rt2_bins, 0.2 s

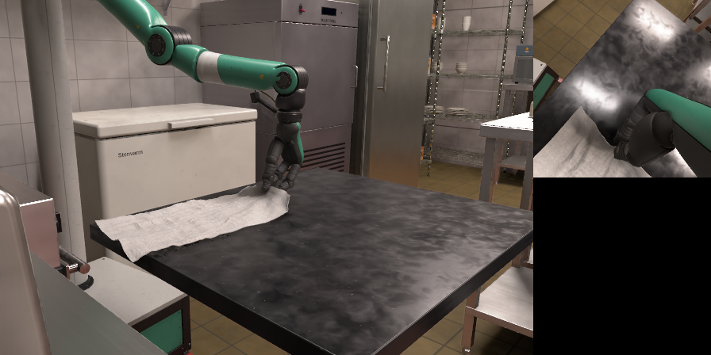R 725 60 803, -9 -61 -79, 11 78 -62, 0, tips 21 47 154, 30 62 155, 6 61 155. Camera 1386 -866 1116, -57 78 -25, 81 59 0

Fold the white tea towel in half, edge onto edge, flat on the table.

0 129 160 125 131 125 132 255 128 128 128 128 128 128 128 128 128
